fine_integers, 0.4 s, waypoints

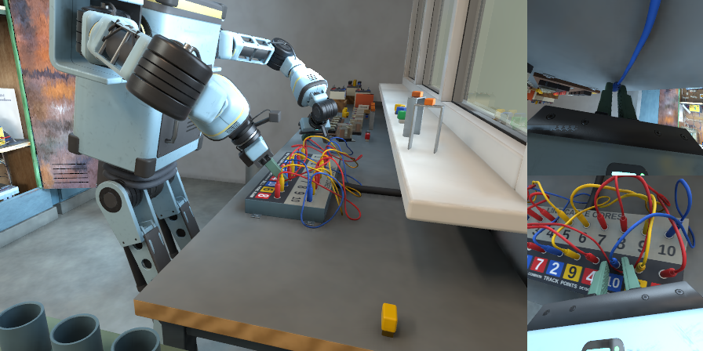R 380 -106 59, 60 25 -76, 38 -92 0, 24. L 342 529 22, -39 65 -65, -86 -51 0, 11. Base. Camera 559 -946 347, -25 92 -32, 96 26 2
38043,-10642,5893,-27695,-5499,-10212,2382,34222,52905,2237,-22035,12520,10160,1109,0,0,0

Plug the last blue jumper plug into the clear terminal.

37507,-10892,6759,-28007,-5578,-9639,2382,34284,51004,9866,-23835,12231,8045,0,4,7,1
